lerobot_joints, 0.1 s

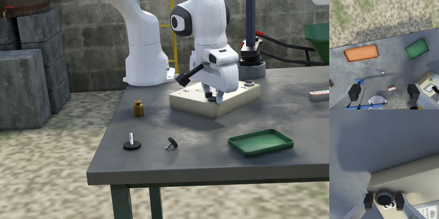R joints 28 18 11 146 -11 17 98, 399 -66 56, 0 0 -100, -75 -66 0, 38. L joints 4 5 3 117 0 58 7, 623 293 300, 0 0 -100, 0 -100 0, 80. Camera 1753 177 504, -91 -26 -33, -25 97 -8
{"right_j1.pos": 27.9, "right_j2.pos": 18.4, "right_j3.pos": 10.8, "right_j4.pos": 145.8, "right_j5.pos": -11.4, "right_j6.pos": 16.6, "right_j7.pos": 97.8, "right_grip.pos": 47, "left_j1.pos": 3.6, "left_j2.pos": 5.1, "left_j3.pos": 3.2, "left_j4.pos": 117.1, "left_j5.pos": -0.3, "left_j6.pos": 57.9, "left_j7.pos": 7.0, "left_grip.pos": 100}

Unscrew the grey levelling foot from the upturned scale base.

{"right_j1.pos": 29.9, "right_j2.pos": 18.2, "right_j3.pos": 9.2, "right_j4.pos": 145.9, "right_j5.pos": -9.5, "right_j6.pos": 16.5, "right_j7.pos": 105.0, "right_grip.pos": 34, "left_j1.pos": 3.6, "left_j2.pos": 5.0, "left_j3.pos": 3.2, "left_j4.pos": 117.1, "left_j5.pos": -0.3, "left_j6.pos": 57.9, "left_j7.pos": 7.0, "left_grip.pos": 100}
